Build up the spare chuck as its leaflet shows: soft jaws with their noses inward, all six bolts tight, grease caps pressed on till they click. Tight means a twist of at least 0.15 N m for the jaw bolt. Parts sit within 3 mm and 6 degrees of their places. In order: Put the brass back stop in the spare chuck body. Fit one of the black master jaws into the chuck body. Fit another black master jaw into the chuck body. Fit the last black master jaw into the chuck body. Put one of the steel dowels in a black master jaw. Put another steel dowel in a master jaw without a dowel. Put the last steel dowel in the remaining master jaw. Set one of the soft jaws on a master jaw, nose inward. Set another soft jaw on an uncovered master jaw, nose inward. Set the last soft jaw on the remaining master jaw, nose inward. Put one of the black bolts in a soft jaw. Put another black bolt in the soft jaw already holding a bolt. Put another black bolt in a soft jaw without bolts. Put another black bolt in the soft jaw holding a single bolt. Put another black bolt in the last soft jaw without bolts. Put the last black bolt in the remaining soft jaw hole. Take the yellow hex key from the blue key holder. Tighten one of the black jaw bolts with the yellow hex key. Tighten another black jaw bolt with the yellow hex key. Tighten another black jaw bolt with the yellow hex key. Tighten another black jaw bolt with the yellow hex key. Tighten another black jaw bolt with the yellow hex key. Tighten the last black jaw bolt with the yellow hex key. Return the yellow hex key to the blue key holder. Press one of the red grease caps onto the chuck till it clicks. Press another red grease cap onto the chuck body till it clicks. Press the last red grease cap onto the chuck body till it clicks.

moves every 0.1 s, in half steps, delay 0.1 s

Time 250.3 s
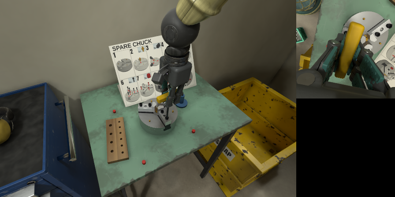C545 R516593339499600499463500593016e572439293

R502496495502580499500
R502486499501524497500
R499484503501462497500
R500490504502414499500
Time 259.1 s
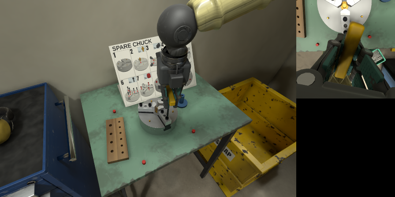C545 R515591336501600501598499520016e626491343

R504498498500452500500
hold
hold
R497502499
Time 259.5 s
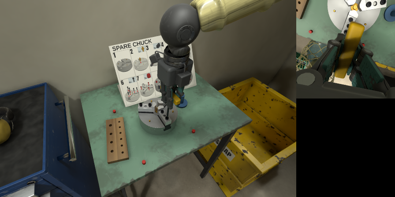C545 R515591336500600501587499549016e629494344

R498506501499500498500
R500510500
R499510498500506500500
R496506497501542502500e491494500
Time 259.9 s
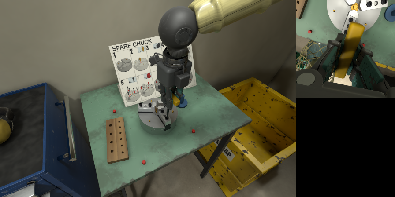C545 R515593336501600500587499549016e628494345

R495504498500582500500
R491502500499600498500e476468491
R491502500499606498500e473468489
R492502502500608500500e475464485
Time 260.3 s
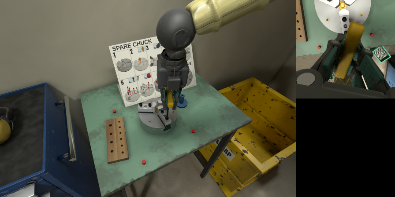C545 R514594336502600500600498491016e625491344

R493500503501608502500e476462482
R493500503500608500500e475460481
R494500505500610500500e472456478
R494500507500612500500e473456475
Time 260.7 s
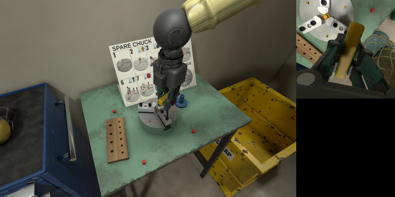C545 R512594337502600499561498421016e620483340

R496500506501612502500e474456472
R497500508503612501500
R499500507501614502500e469448466
R500500509500616500500
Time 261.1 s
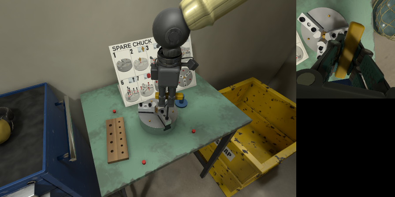C545 R512594339501600498481498402016e614473334

R503500507500618500500e462444456
R504500505501618502500e459444451
R505500502501616502500
R505500502500618500500e443438439
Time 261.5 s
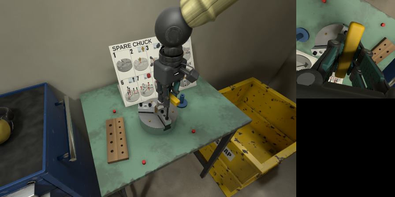C545 R513594340500600498412499453016e606461325

R507500501500618500500
R506500499500618500500e428444432
R507500497500618500500
R506500495500618500500e414452425
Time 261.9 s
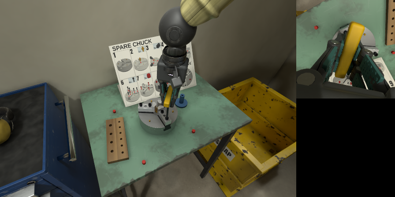C545 R515594340499600499408499539016e593449312

R504500494499618498500e412460426
R503500492501618497500
R503500492502618499500e405474425
R501498493502604499500
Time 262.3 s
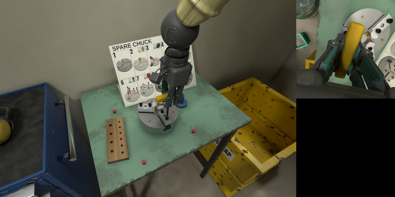C545 R516594339499600500473500596016e575440296

R501490497
R500482500502492499500
R501486502502436499500
R502496504500400500500e584518562
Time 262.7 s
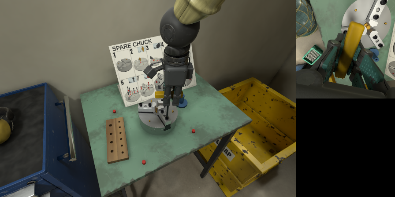C545 R516592338500600501496499600016e567437287

R496500506497386499500
R495500509499386498500e592536578
R493500503500386500500
R492498502500384500500
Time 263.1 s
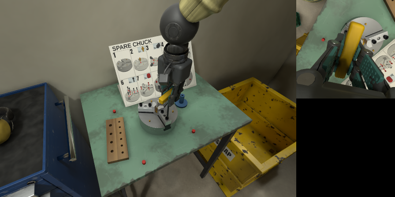C545 R515592340499600500422500563016e585442301

R492500502500384500500e573554572
R490500502502384499500e571560573
R491500500502386499500e563562568
R493500494499384498500e555562560
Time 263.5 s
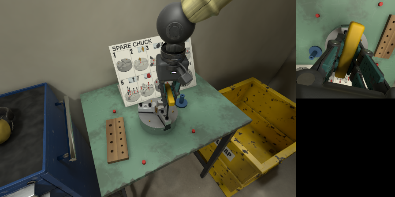C545 R514592340500600499402500480016e601453317

R492500493499384498500e548560555
R493500494500384500500e541558549
R495500494500384500500e536556545
R498500490502384499500e532554540
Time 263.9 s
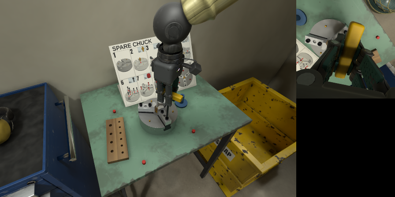C545 R512592339501600498453499412016e612466329

R500500491502386499500e530550535
R500500491502390499500e525546530
R501500493499390498500e523546527
R504500494499390498500
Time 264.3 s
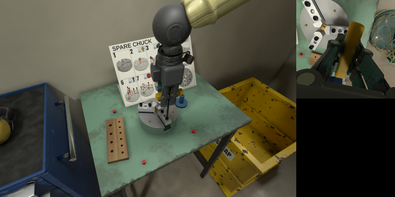C545 R512592337502600500535499406016e618477337

R504498494502392499500e524542522
R506498493502394499500
R507500497499394498500
R505500497499394498500e524540518
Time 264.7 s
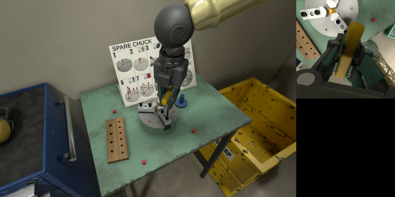C545 R514591336502600500592498462016e623486341

R506500499500394500500
R507500501502394499500
R504500500502412499500e516528510
R502500499500452500500
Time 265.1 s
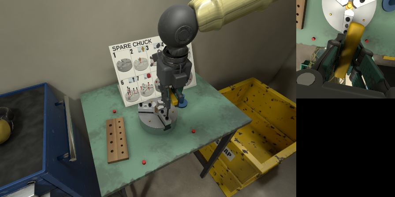C545 R515591336501600501592499538016e628494344

hold
hold
hold
hold
R499502498
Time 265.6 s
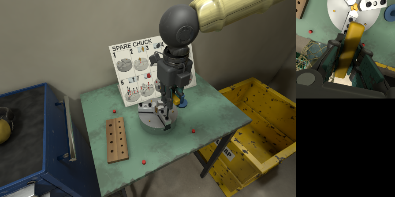C545 R515592336501600501587499549016e629496345

R500506500
R500510500
R497510499500506500500
R495506498500542500500
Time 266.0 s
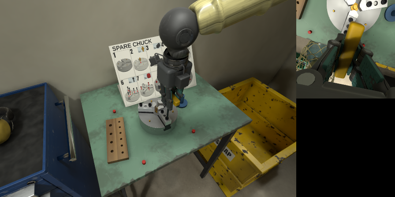C545 R515593336500600501587499549016e629497346

R494504496500582500500e480476494
R492500497500600500500
R491500500500604500500e477468489
R492500502498606501500e476468487
